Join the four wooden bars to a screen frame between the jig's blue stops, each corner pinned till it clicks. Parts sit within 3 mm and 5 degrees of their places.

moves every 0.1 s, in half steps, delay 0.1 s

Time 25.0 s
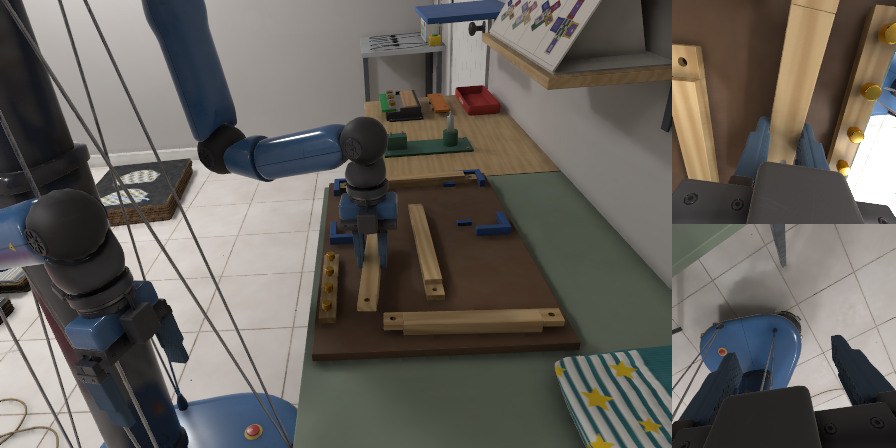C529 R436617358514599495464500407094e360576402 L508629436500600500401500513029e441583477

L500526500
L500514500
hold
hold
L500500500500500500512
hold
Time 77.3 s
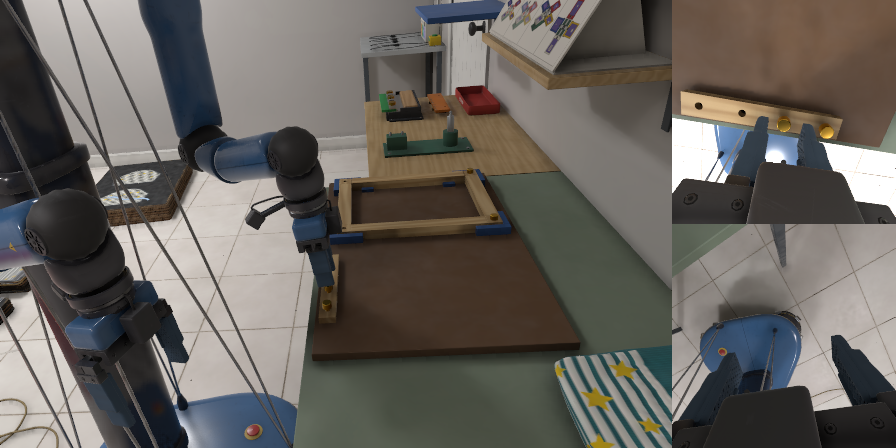C529 R436617359514599495464500407094e361576402 L488626425512599500497500400033e429584484

L501522498
L500524500
L499522502
L500512500
hold
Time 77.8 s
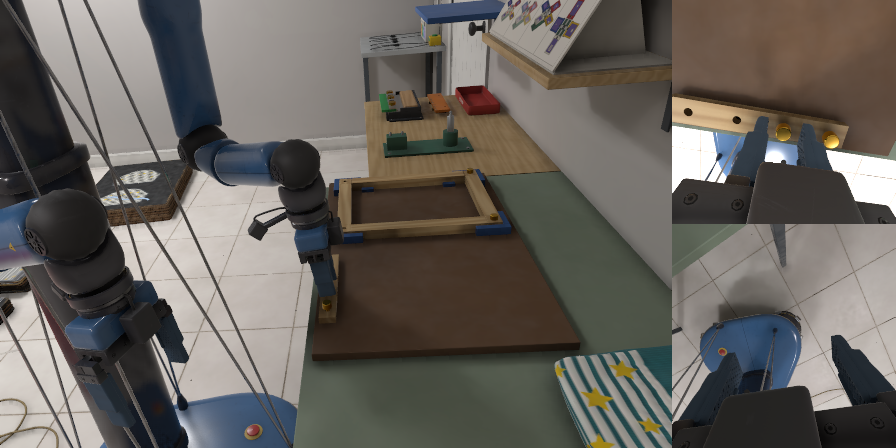C529 R436617359514599495464500407094e360576402 L488631425512599500497500400033e429584485

L500500500
L500500500500500500467
hold
hold
hold
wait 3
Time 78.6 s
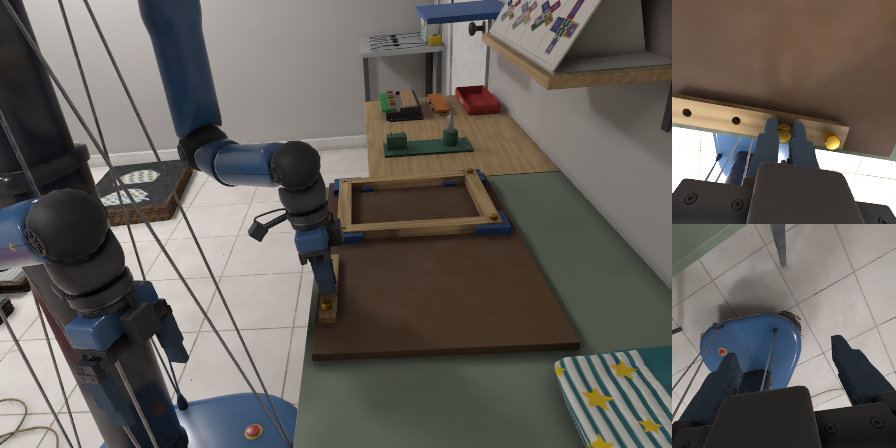C529 R436617359514599495464500407094e360576402 L488632425512599500497500400014e429584485

hold
L500480500
L501462504
L504460528
L510468557
L518482580
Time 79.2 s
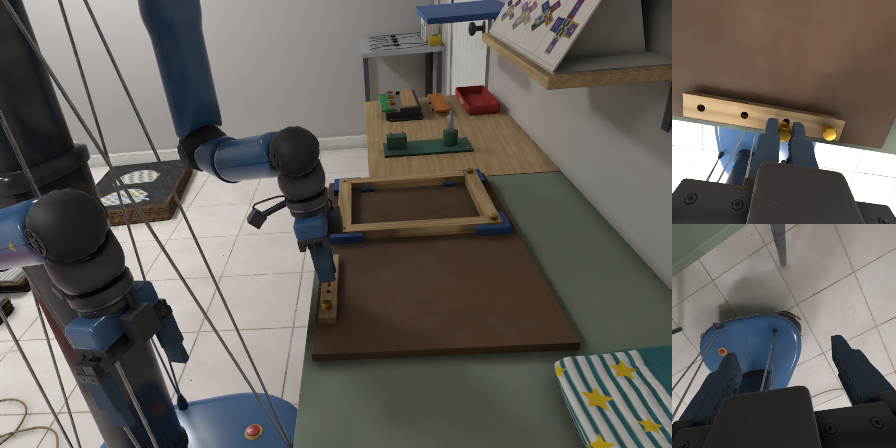C529 R436618358514599495464500407094e361576402 L489625427512599499497500400014e428584485

L524494595
L525500599
L525500599
L523500599
L522500600
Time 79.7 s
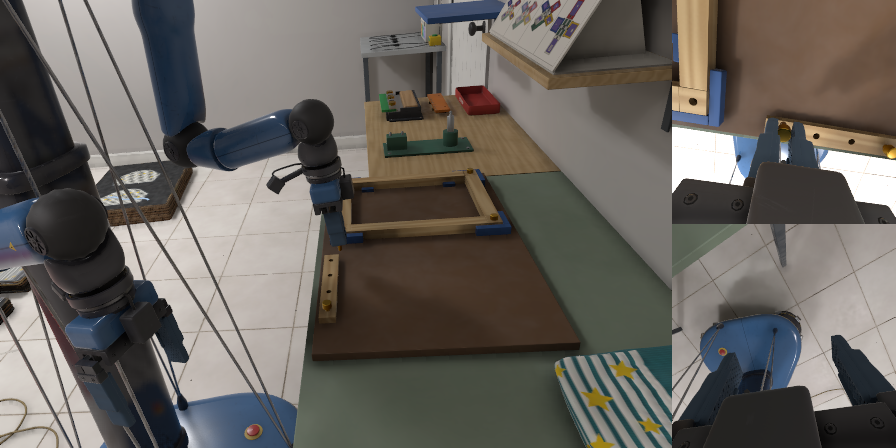C529 R436617359514599495464500407094e361576402 L494623452512599499497499400014e419583490

L520502602
L517500603
L513500604
L509500603
L505500604
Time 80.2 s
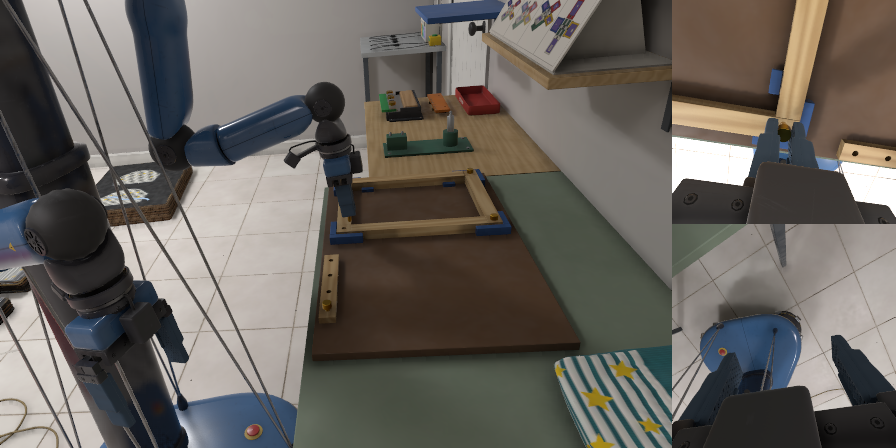C529 R436617359514599495464500407094e361576402 L499623480512599499497499400014e414582484

L501500602
L497500603
L495500603
L494500605
L495500603
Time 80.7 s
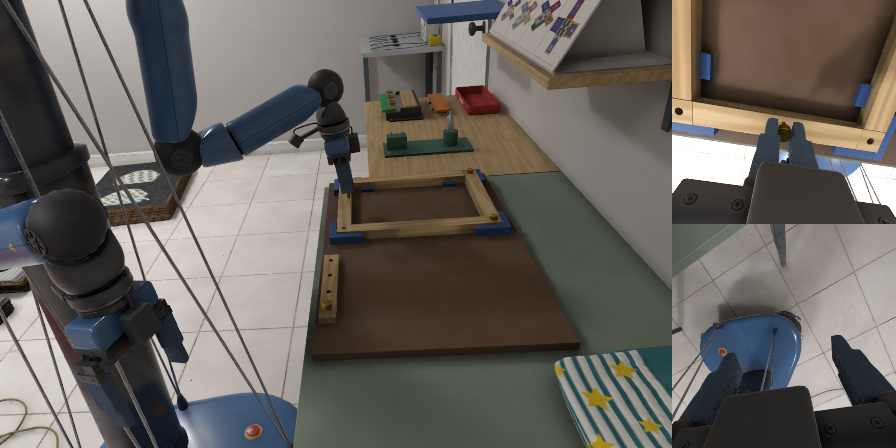C529 R436617358514599495464500407094e361576402 L499623508512599499497499400014e419583479

L494502598
L494502592
L497502572
L500504548
L501504523
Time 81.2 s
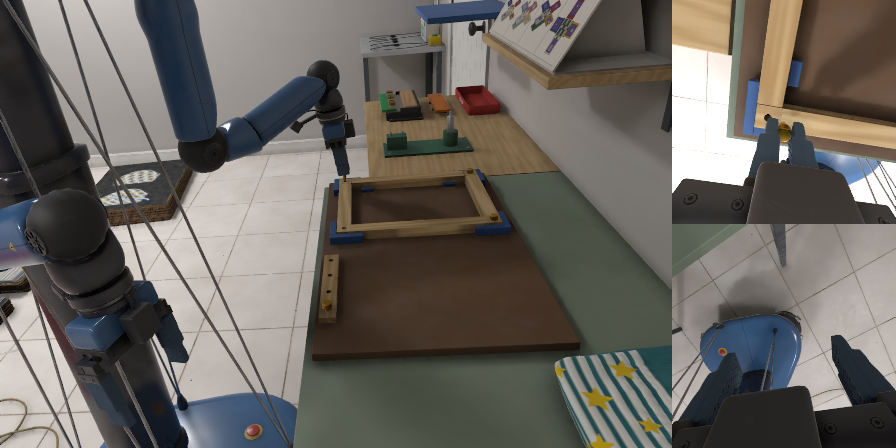C529 R436617359514599495464500407094e361576402 L497623533512599499497499400014e430584484

hold
hold
hold
L499504502
L499510502
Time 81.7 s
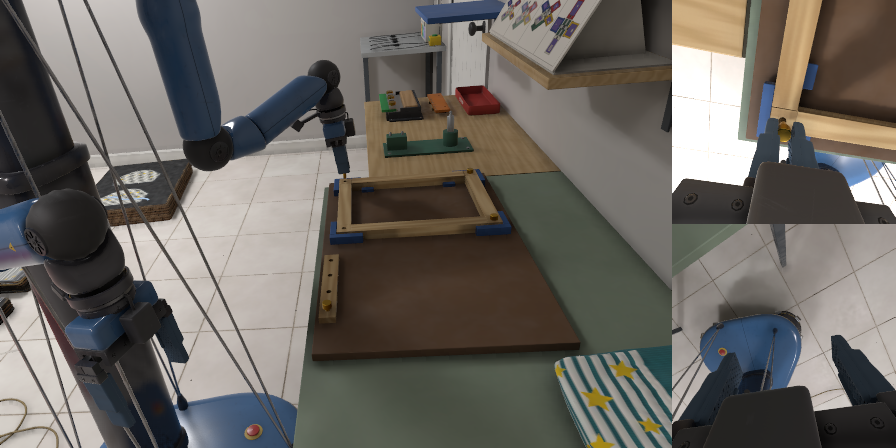C529 R436617358514599495464500407094e360576402 L497624536512599500497500400014e431584485

L500516500
L500520500
L500522500
L500524500
L500528500
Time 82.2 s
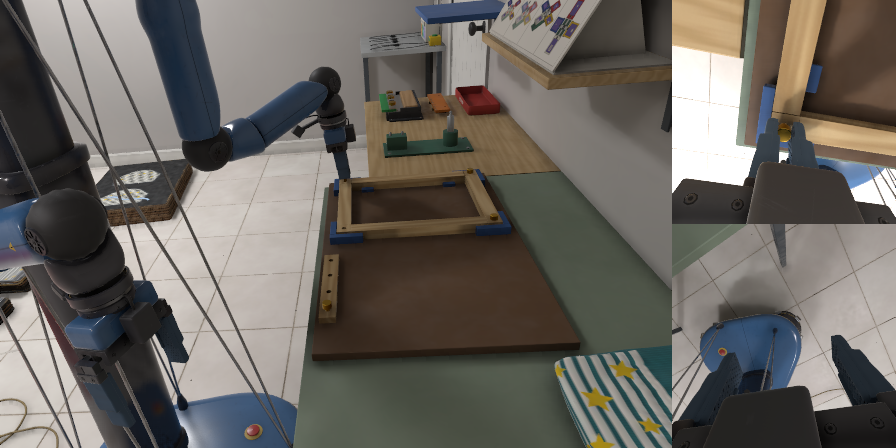C529 R436617358514599495464500407094e361576402 L497628536512599500497500400014e431584485

L500528500
L498528499
hold
hold
L500510500
L500500500499500502513
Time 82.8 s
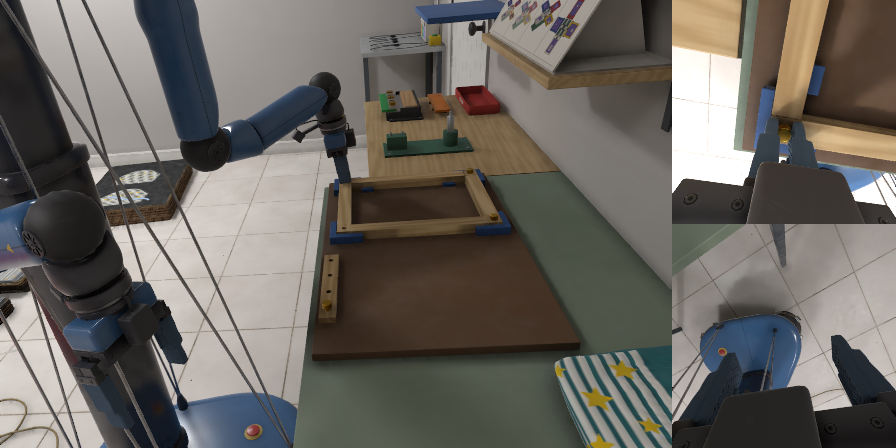C529 R436618358514599495464500407094e360576402 L497631536513599500497500400014e431584484

L500498500
hold
hold
L499498498
hold
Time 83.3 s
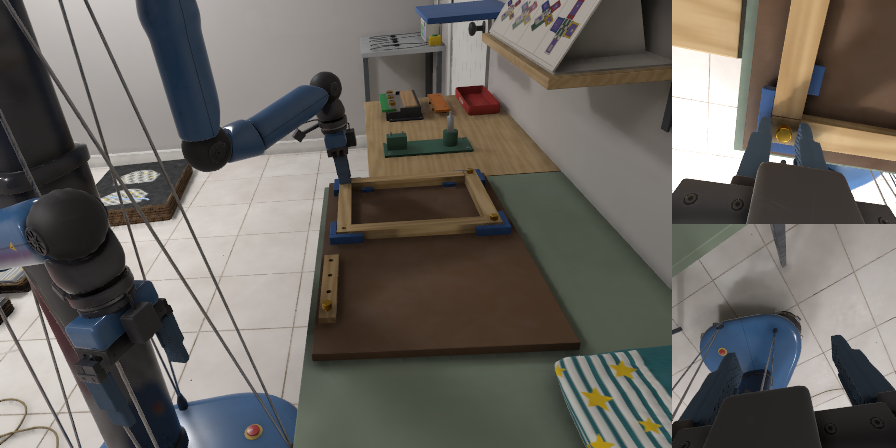C529 R436617359514599495464500407094e361576402 L497630536512599500497500400027e431584484

L500498500
L499488502
L499478496
L499480468
L500486437500500500506
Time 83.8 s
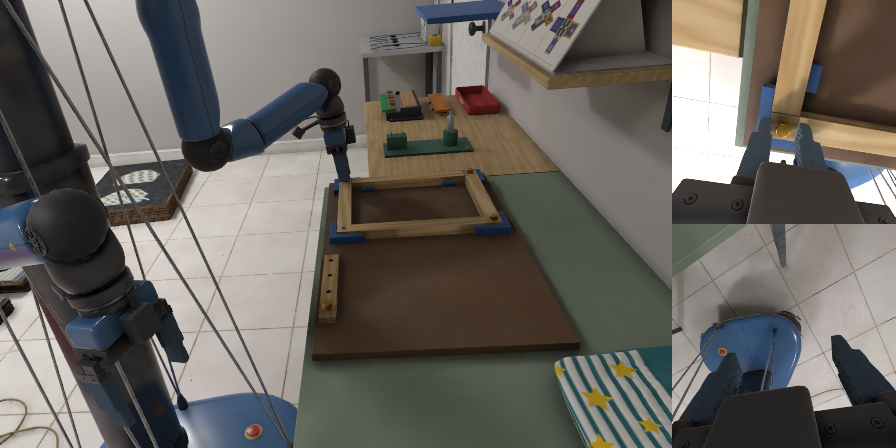C529 R436617359514599495464500407094e361576402 L497628536512599500497500400027e430584484

L502492415
L504498403
L505500397
L507500398
L507502398
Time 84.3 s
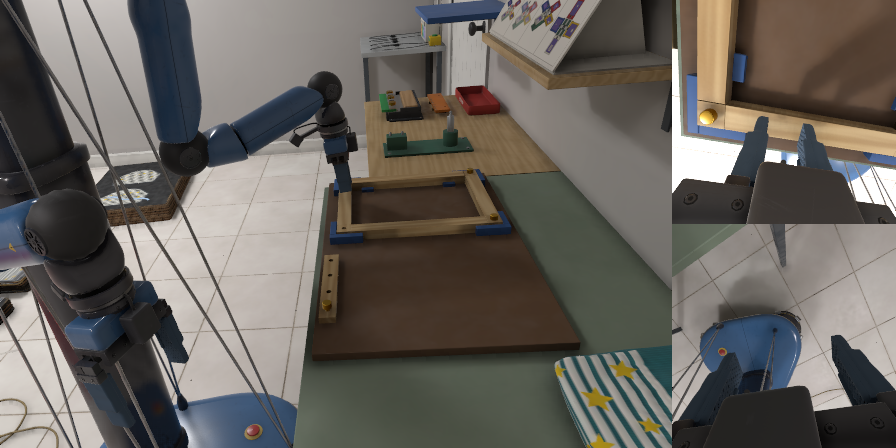C529 R436617358514599495464500407094e360576402 L498626513512599501497501400033e420583479

L507502398
L503500397
L501500396
L500500396
L497500397
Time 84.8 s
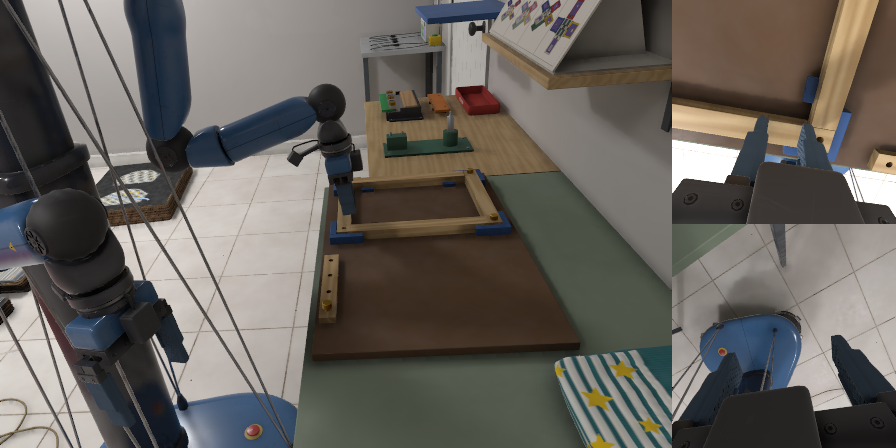C529 R436617359514599495464500407094e360576402 L499626485512599501497501400033e414582484

L493500398
L489500397
L487500396
L487500396
L483500397
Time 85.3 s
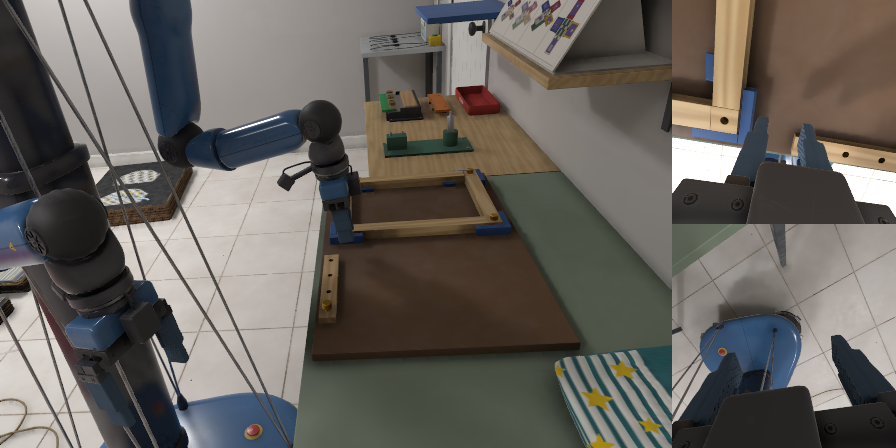C529 R436617359514599495464500407094e360576402 L497626457512599501497501400033e418583489

L480500398
L478500398
L478500398
L479500402
L480500411
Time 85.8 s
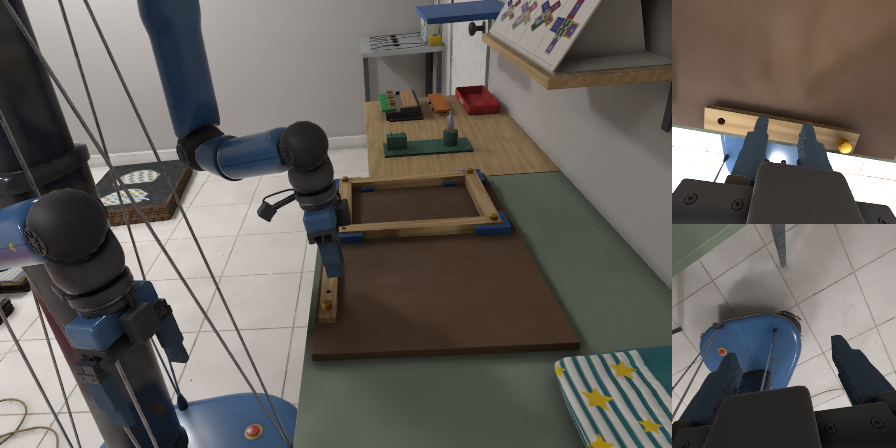C529 R436617359514599495464500407094e360576402 L491626429512599500497501400033e429584484

L485500431
L491500453
L495500476
hold
hold
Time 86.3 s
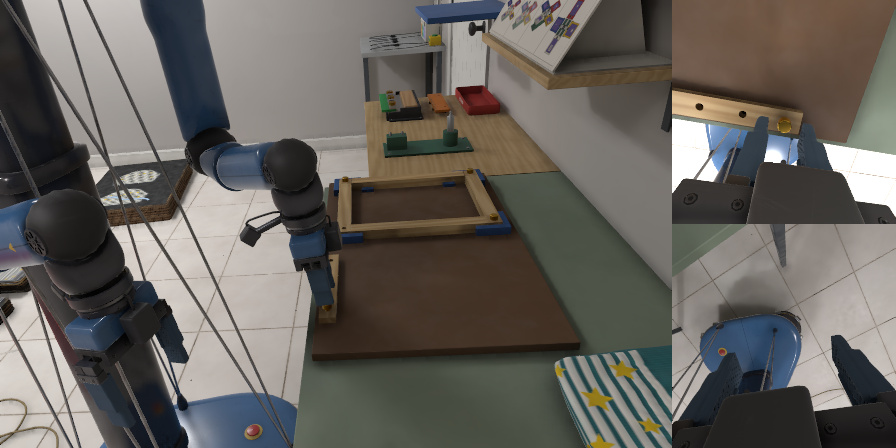C529 R436618358514599495464500407094e360576402 L488626412512599500497500400033e435583476

hold
L500510500
L499520502
L499524502
L500522500
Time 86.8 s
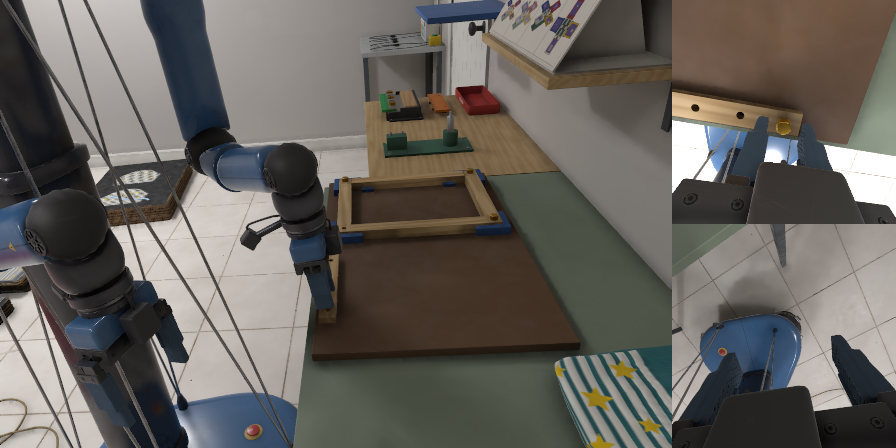C529 R436617358514599495464500407094e360576402 L488628413512599500497500400033e435583477

hold
L500502500
L500500500500500500467
hold
hold
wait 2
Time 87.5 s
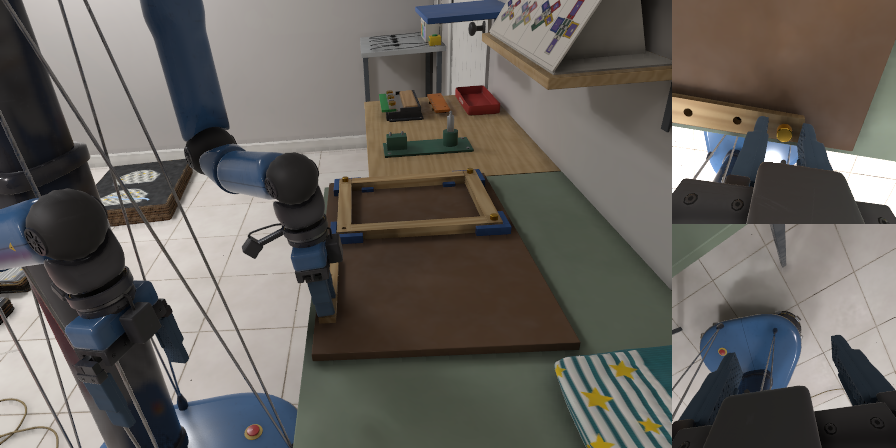C529 R436617358514599495464500407094e361576402 L488632413512599500497500400033e435583477

hold
hold
hold
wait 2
L500480500
L501464504
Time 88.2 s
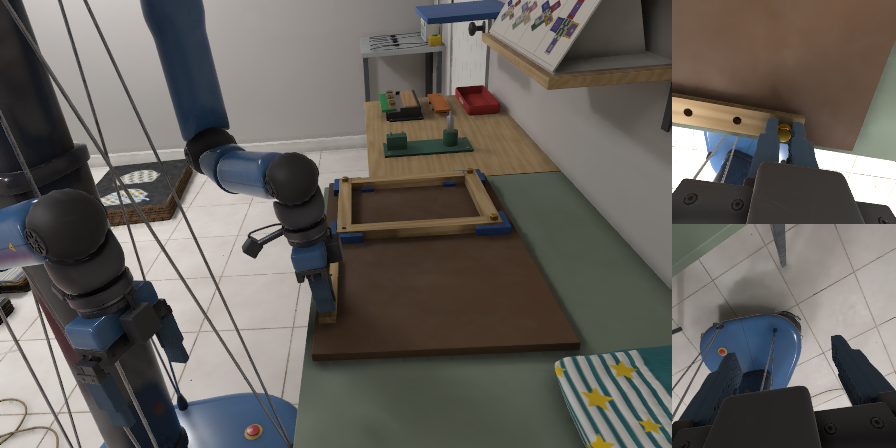C529 R436617359514599495464500407094e360576402 L488631413512599500497500400014e435583477

L505460526
L507468554
L508482578
L510494593
L513500598
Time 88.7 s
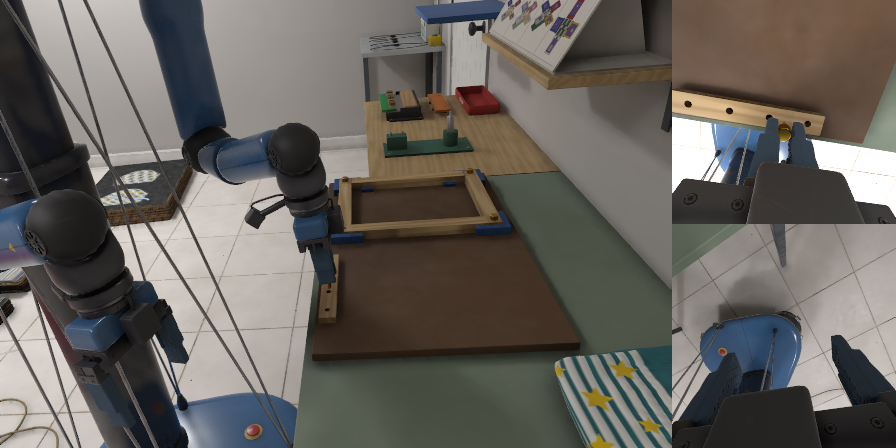C529 R436618358514599495464500407094e361576402 L489623423512599499497500400014e431584482

L513500598
L513500598
L513500598
L513500598
L513500596
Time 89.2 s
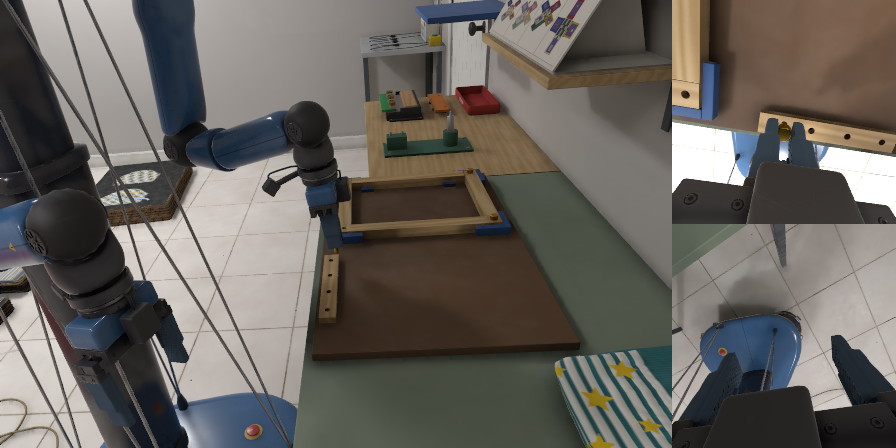C529 R436617359514599495464500407094e361576402 L492623450512599499497499400014e419583491

L513502591
L511504584
L510504565
L508506544
L504504522
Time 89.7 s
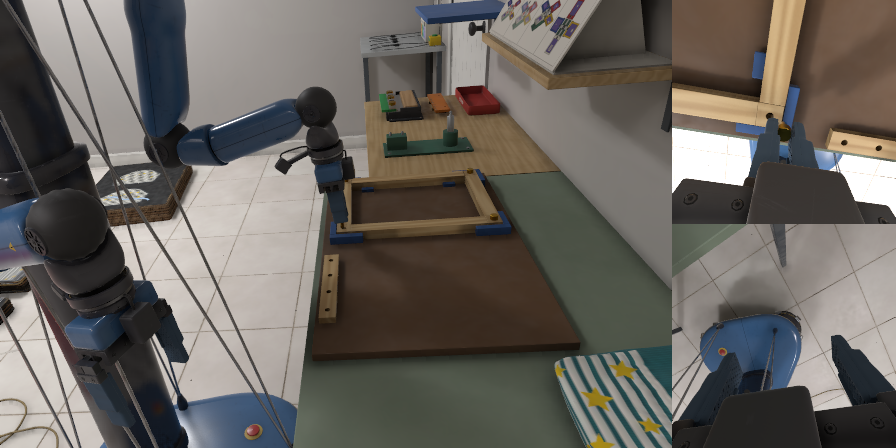C529 R436617359514599495464500407094e361576402 L495624473512599499497499400014e411582487

hold
hold
L500500500
hold
L500504500
L500510500502500499500
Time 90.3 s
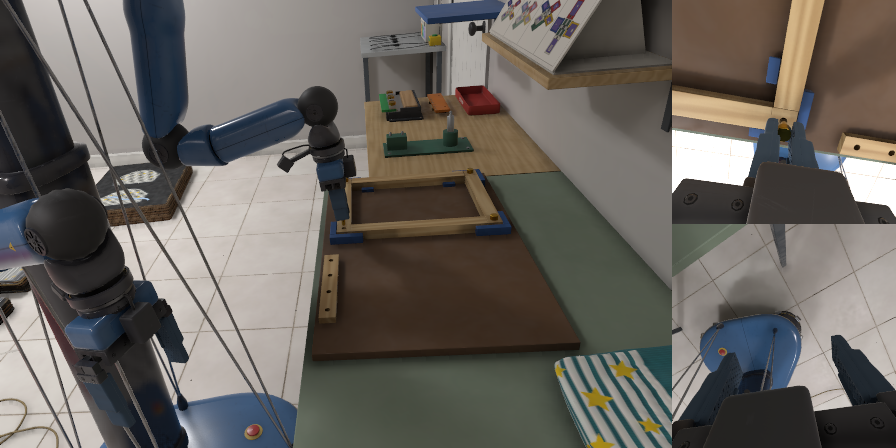C529 R436617359514599495464500407094e360576402 L496624476512599500497500400014e411582486

L500516500
L498518499
L500522500
L500526500
L500530500
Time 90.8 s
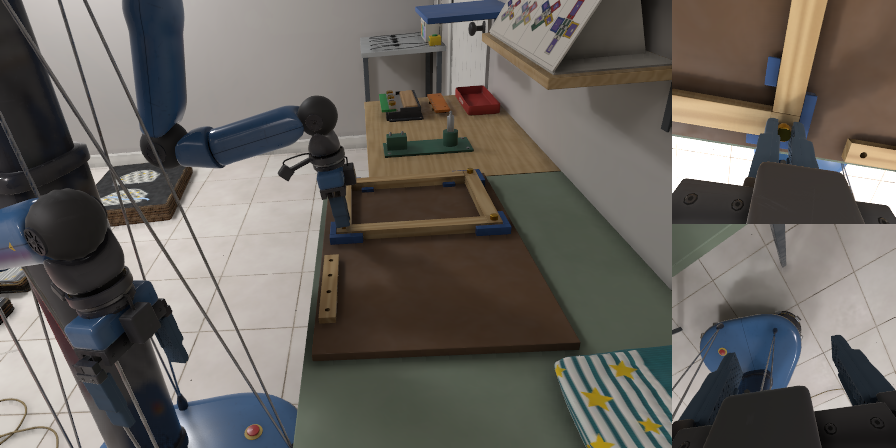C529 R436617358514599495464500407094e361576402 L496629476513599501497501400014e410581487

L500528500
L498528501
hold
hold
L499510502
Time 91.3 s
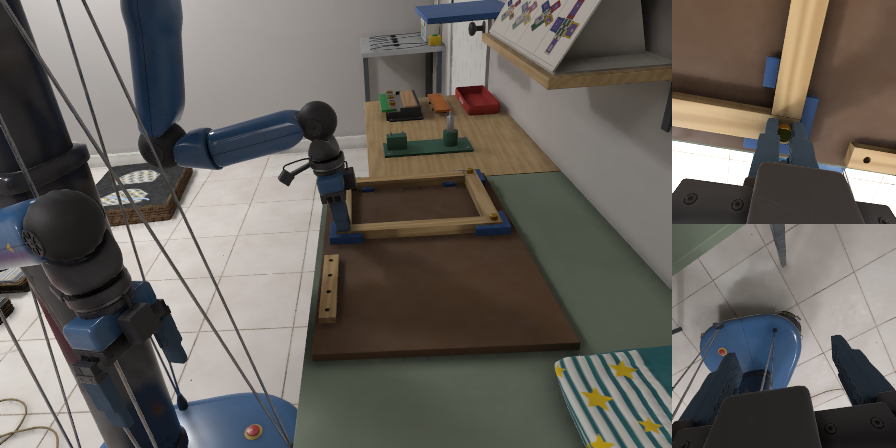C529 R436618358514599495464500407094e360576402 L496631476513599501497501400014e409581487

L499500502501500502510
L500498500
L500498500
hold
L498496499
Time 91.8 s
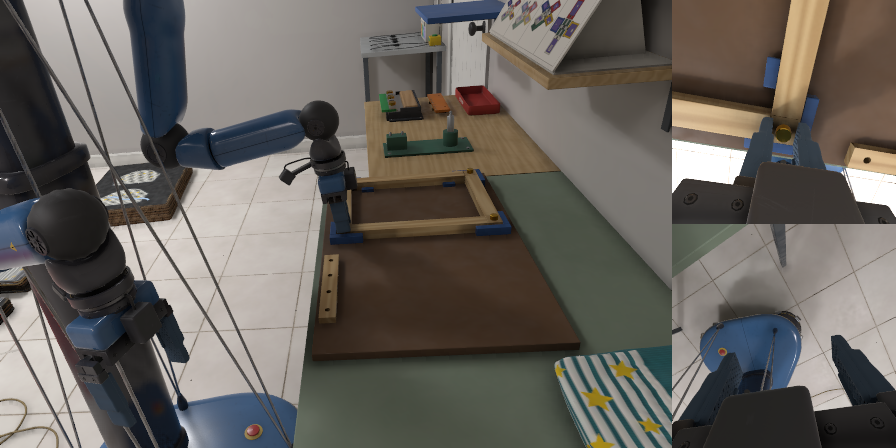C529 R436617359514599495464500407094e361576402 L496630476512599501497502400024e410581487

L500484500499500504500
L502472501498500508500
L502480501499500510500
L500492500500500513500
L500498500499500510500
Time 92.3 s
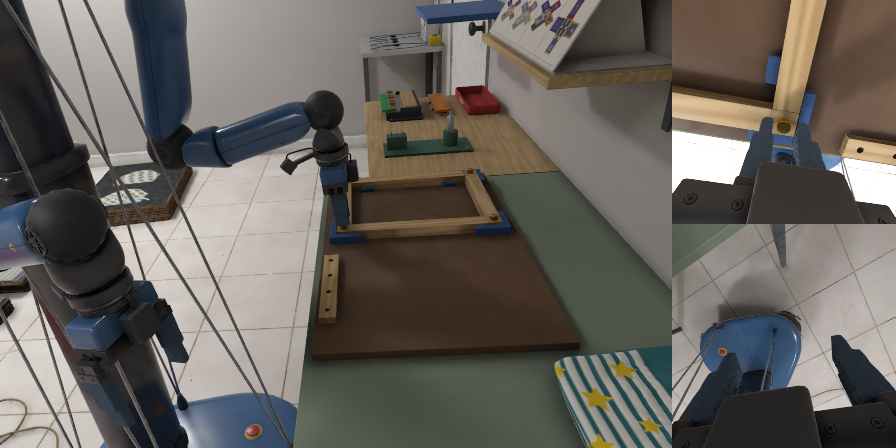C529 R436617359514599495464500407094e361576402 L496626476506600500497501400024e413582486

hold
hold
L498500499500500500476
hold
hold
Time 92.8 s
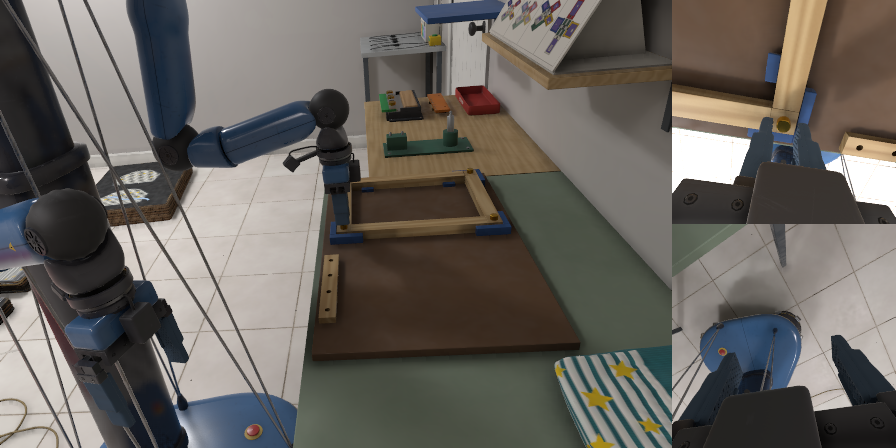C529 R436617359514599495464500407094e361576402 L495626476503600500497500400024e416582485

hold
hold
hold
hold
L500508500
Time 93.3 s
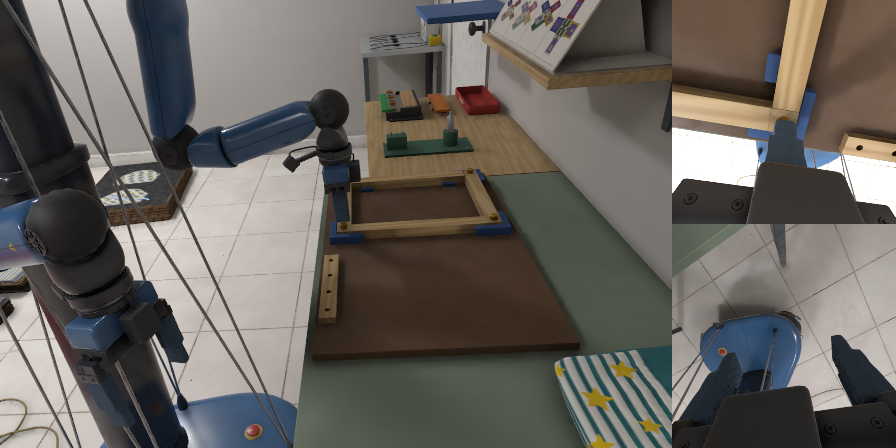C529 R436617359514599495464500407094e361576402 L495626476503600500497500400000e416582486

L500516500
L500518500
L502516501
L502520501
L502524501
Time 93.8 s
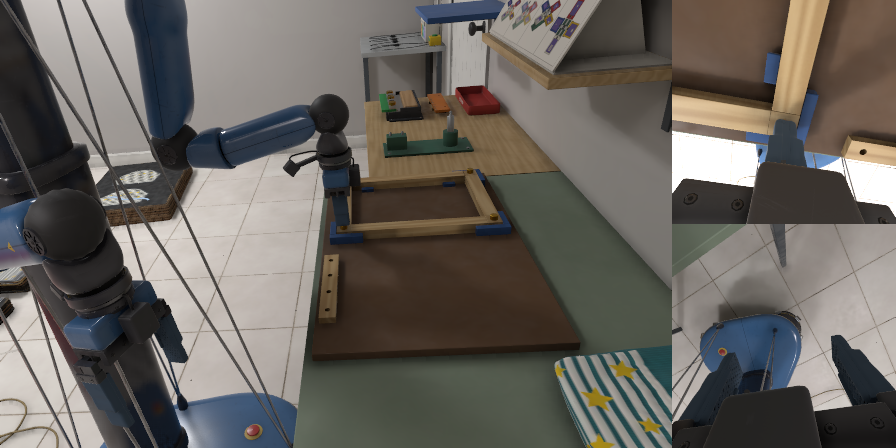C529 R436617358514599495464500407094e361576402 L495628476503600500497500400000e415582486

L502526501
hold
hold
L502508501
L500488500500500500540
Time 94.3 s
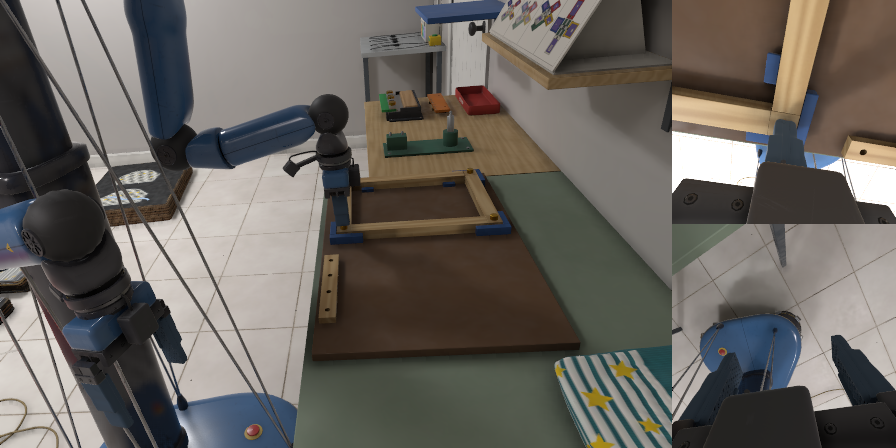C529 R435618358514599495464500407094e360576402 L495629476503600500497500400000e415582486

L496466493499500496500
L490446485499500489500
L487436481500500485500
L489436482500500485500
L494448486500500487500
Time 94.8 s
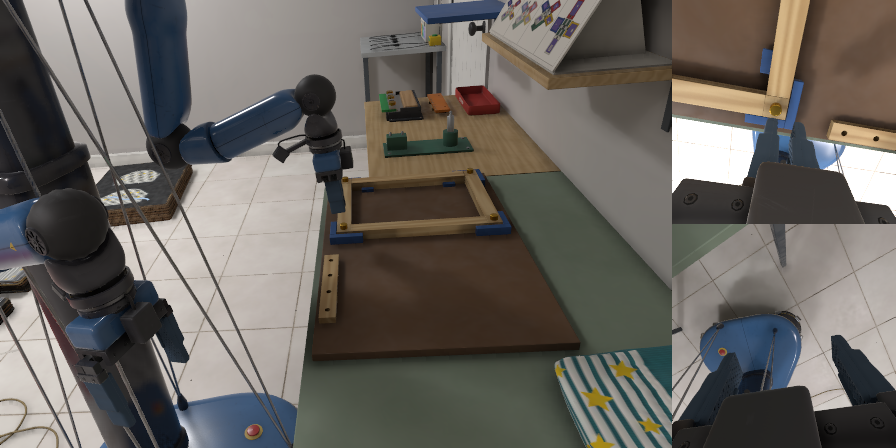C529 R436617358514599495464500407094e361576402 L494616473511599500497500400022e412582487

L497466491498500491500
L499484496499500496500
hold
hold
hold
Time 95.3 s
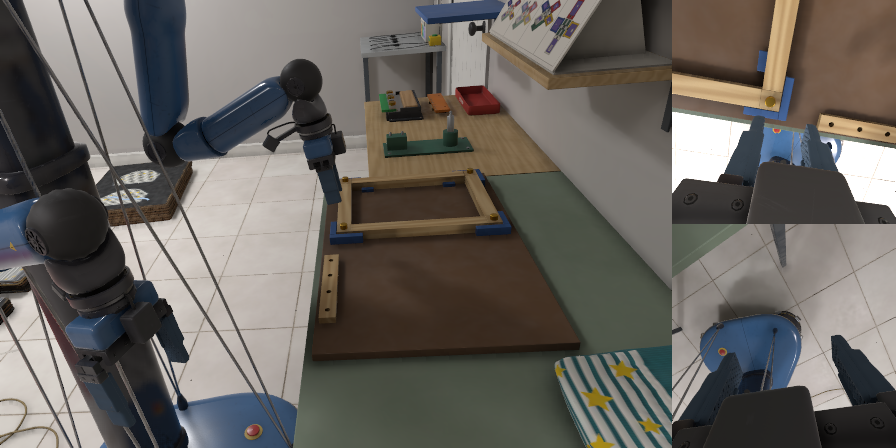C529 R436617359514599495464500407094e361576402 L493610471517599500497500400040e410581488

hold
hold
hold
hold
hold
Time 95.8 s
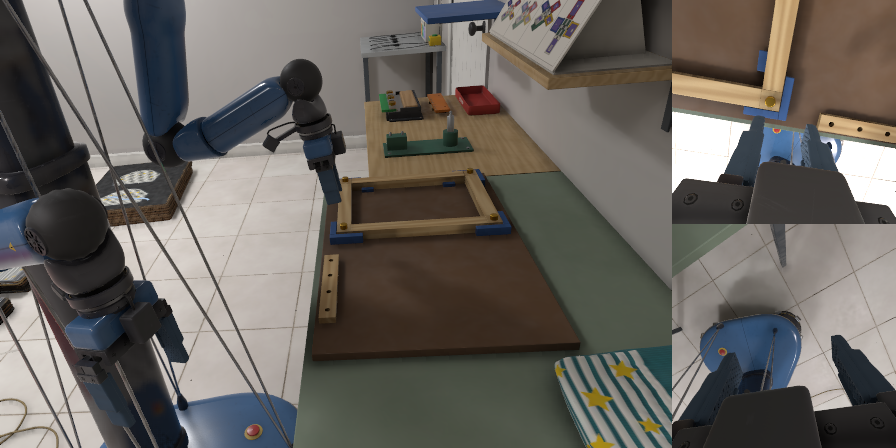C529 R436617359514599495464500407094e361576402 L493610471517599500497500400040e410581488

hold
hold
hold
hold
hold
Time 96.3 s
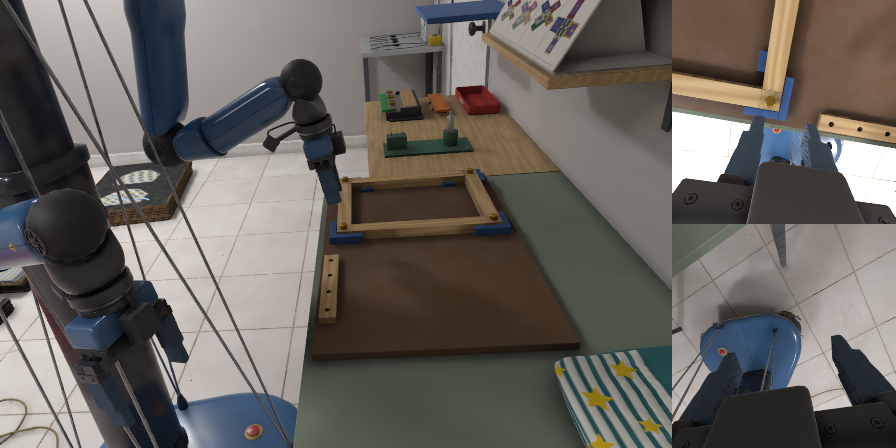C529 R436617359514599495464500407094e361576402 L493610471517599500497500400040e410581488

done
